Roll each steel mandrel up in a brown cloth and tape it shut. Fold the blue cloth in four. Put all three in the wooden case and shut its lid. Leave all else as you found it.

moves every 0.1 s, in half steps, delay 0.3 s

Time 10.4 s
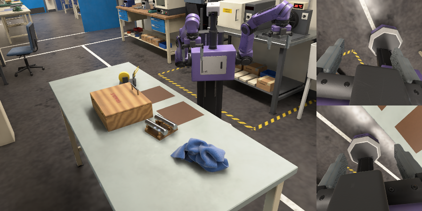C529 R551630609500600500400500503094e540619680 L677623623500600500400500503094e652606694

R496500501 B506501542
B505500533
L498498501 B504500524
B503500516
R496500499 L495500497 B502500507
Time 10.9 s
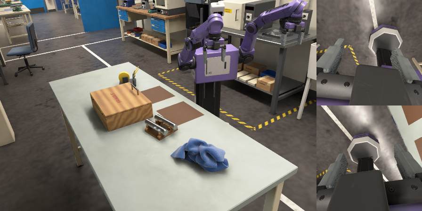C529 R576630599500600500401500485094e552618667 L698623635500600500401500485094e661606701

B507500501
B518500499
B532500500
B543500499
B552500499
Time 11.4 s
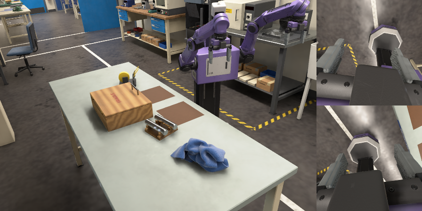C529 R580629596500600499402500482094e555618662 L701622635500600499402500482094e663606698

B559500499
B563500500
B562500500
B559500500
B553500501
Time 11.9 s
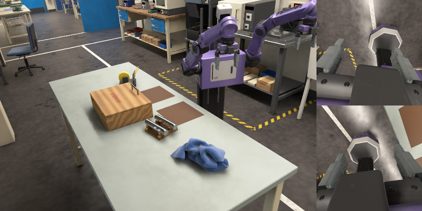C529 R585629567500600500402500482094e560618634 L706623606500600500402500482094e668606670

B545500501
B534500500
B521500500
hold
B502500496
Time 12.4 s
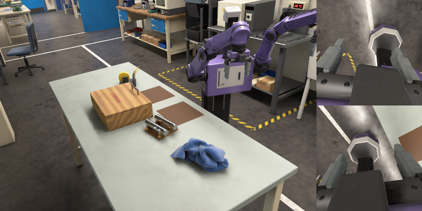C529 R591630540500600500402500482094e565618607 L711624579500600500402500482094e673606644

B501500489
B502500480
B504500471
R497502497 B505500463
R496500501 L498498499 B506500456
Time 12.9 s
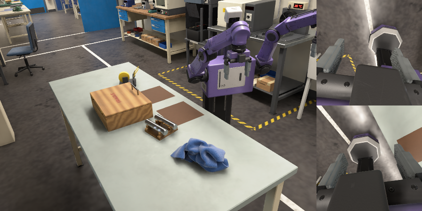C529 R586629539500600500401500485094e563618606 L708623574500600500401500486094e672606639

B507500449
B508500442
R498500499 L497502497 B508500437
B509500432
B510499427
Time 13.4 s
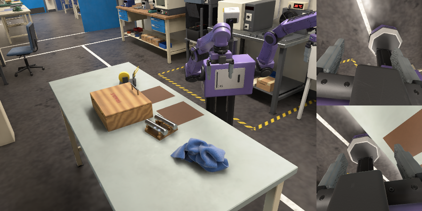C529 R562629541500600500400500503094e551618612 L688623555500600500400500503094e664606626

B511499423
R498500501 L498498501 B511499420
B511499418
R499500502 B511499417
B512499416
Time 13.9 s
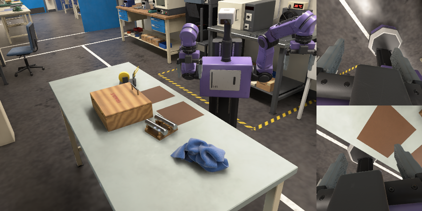C529 R525629554500600500405500530094e534618625 L650623532500600500405500530094e646606607

B512499416
B511499418
B511499420
B511499423
B510499427
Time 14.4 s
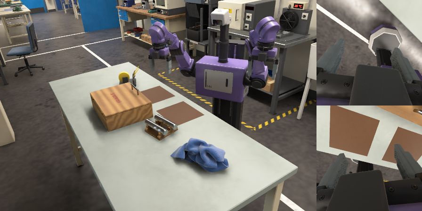C529 R489630579500600500418500558094e520617645 L602623520500600500419500558094e622606593

B509499431
B508499436
R502498499 L502500501 B508499442
B507499449
R501500498 B506500456
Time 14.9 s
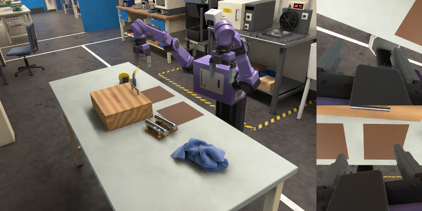C529 R467630610500600500437500578094e514617665 L559623523500600500437500578094e597606587

B505500463
L504498499 B504500471
R502498499 B503500478
B502500487
R503500495 L504500499 B501500494
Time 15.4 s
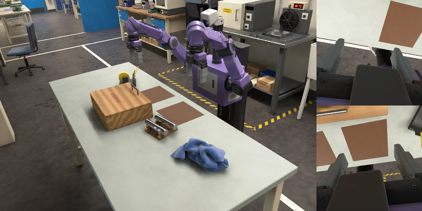C529 R457630630500600500450500587094e512618677 L535623529500600500450500587094e583606587

hold
hold
hold
hold
hold
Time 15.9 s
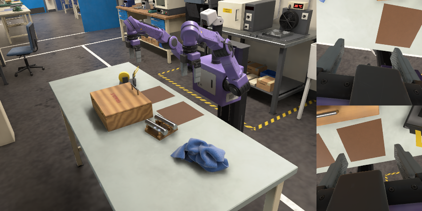C529 R456630633500600500452500588094e512618678 L532623530500600500452500588094e581606587

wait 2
R500490500e500490500 L500490500e500490500
R500474500e500474500 L500474500e500474500
R500454500e497462497 L500454500e501458498
R500438500e493460490 L500440500e502450491
R500432500e493456490 L501432502e503446489
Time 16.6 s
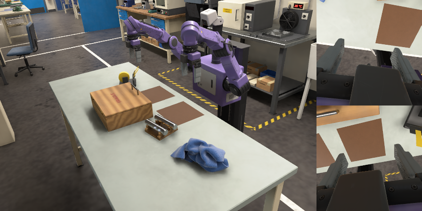C529 R456629633500600500452500588094e512617678 L532622531500600500452500588094e581604587

R500436500e496450495 L500436500e502444493
R500446500e500444500 L500444500e501444502
R500460500e507436510 L500460500e497446511
R500476500e507454510 Le497466511
hold
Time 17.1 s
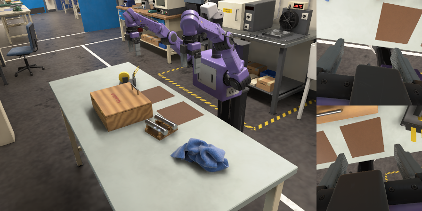C529 R457616633500600500452500588094e511606677 L532609531500600500452500588094e581593586

L500498500
hold
hold
hold
L501500502500502500500
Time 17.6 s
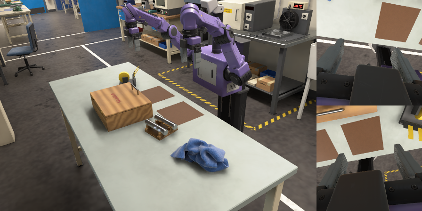C529 R456612633500600500452500588094e512601678 L532606531500600500452500588094e581588587

L498504501500504500500
L494508500500508500500
L490512501500512500495
L485518500500518500500
L482522501500522500496
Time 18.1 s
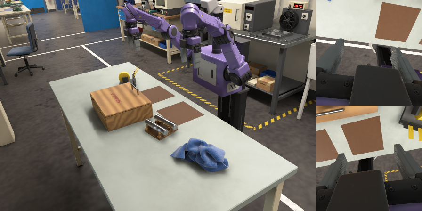C529 R457612633500600500452500588094e512601678 L532606531500600500454500589094e581588588

L478528502500526500500
L476530503500530500496
L473534501500534500500
L471538502500536500496
L470542502500538500500
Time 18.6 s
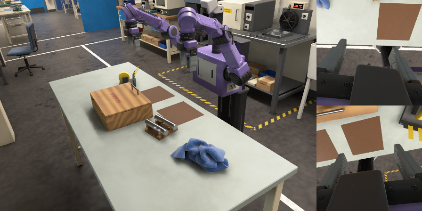C529 R457612633500600500452500588094e512601678 L528611531500600500467500595082e578589589

L467544501500540500496e476512511
L467546501500540500500e474514512
L465548502498542501496
L465552502500542500500
L463552502501544502495
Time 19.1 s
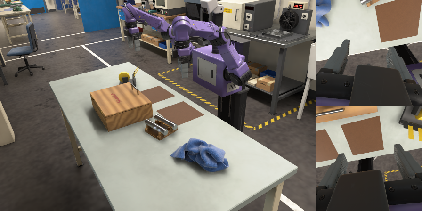C529 R457612633500600500452500588094e512600678 L522619531500600500495500600074e574592590

L463554502501544502500
L463554502498544501496
L463556502498542501500
L466558504500542500497e486512494
L466558504500540500500e489510491
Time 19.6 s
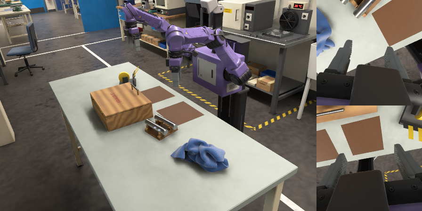C529 R457612633500600500452500588094e512600678 L514630531500600500527500596061e569595591

R500500500 L469558501500538500496e492510488
L469556501500536500500e494508485
L471556502501534502500e495508483
L473556501501530502500e492508488
L476554503498526501496e488512493
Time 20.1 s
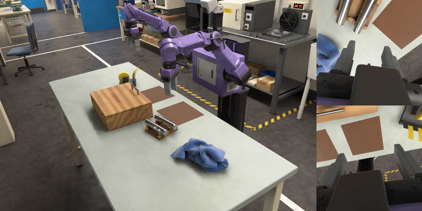C529 R456612633500600500452500588094e512600678 L506643532500600500554500584054e567597589

L478552502498522501500e487512498
L482550501500518500500e485514498
L485550500500514500500e487512499
L490548501e493508496
L492548500e498504492
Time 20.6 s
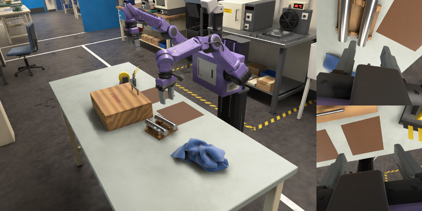C529 R456612633500600500452500588094e512601678 L501655532500600500571500571050e564600587

L494548500500502500500e498506492
L496550499
L496554501
L496556501
L496556501
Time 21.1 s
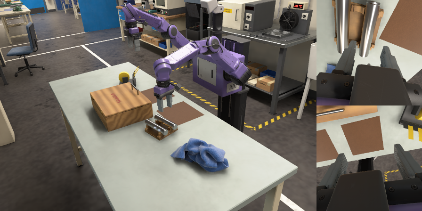C529 R456612633500600500452500588094e512600678 L499665532500600500574500567050e563602586

L498554501e497506488
L498552501
L498546501
L498540501
L498528501
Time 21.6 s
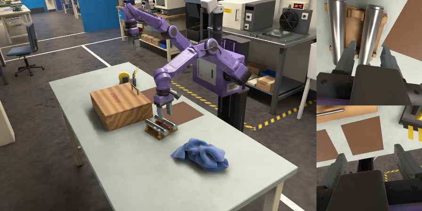C529 R456612633500600500452500588094e512600678 L498677532500600500574499567050e561604584

L498518501
L500510500
hold
hold
hold
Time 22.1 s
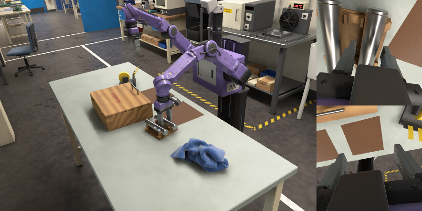C529 R456612633500600500452500588094e512600678 L498684532500600500574500567050e559605583

L500500500500500500460
L500500500500500500460
L500500500500500500460
L500500500500500500490
L500500500500500500490
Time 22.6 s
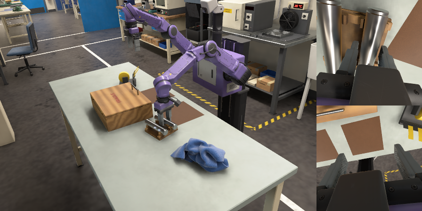C529 R456612633500600500452500588094e512600678 L498685532500600500574500567032e559605583

L500500500500500500490
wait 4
L501494502
L502488501
L502478501
L502466501
L502456501
L503454503
L503454503
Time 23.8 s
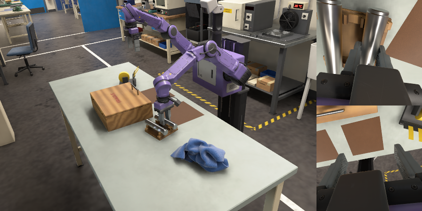C529 R456612632500600500452500588094e512600678 L498683532501600500574499567032e560605583

L503460503
L509468508
L516476514501502502500
L527480523499504502500
L536482531498506501500
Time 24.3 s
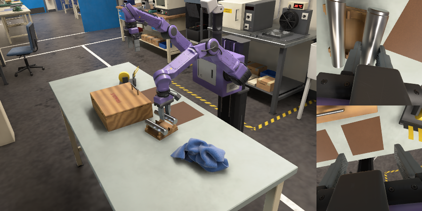C529 R456612632500600500452500588094e512600678 L498676533500600500574500567032e562602584

L543482540500508500500e540464530
L547484547500508500500e544462529
L547486547500508500500
L547490549500508500500e546466529
L543494550500508500500e546468522
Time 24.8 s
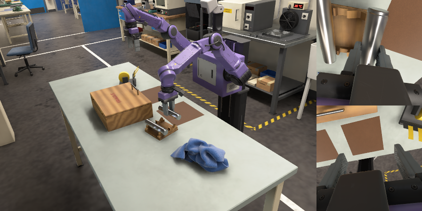C529 R456612633500600500452500588094e512601678 L505673539499600500577501564032e569595590

L539498556500510500500e544472523
L535504563500510500500e540476524
L532508570499510498500e543478519
L530514575499510498500e544480515
L528516575500510500500e543480506
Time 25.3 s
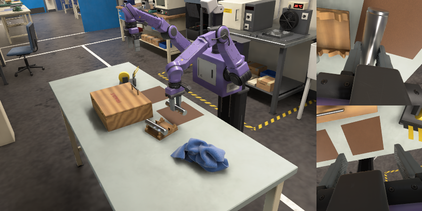C529 R456612632500600500452500588094e512601678 L514674550499600500581501558032e579589596

L525520572500510500500e534484509
L521522565502508499500e524490512
L517522553502506499500e516494504
L512520540500504500500e512496492
L507520525500504500500e505498488
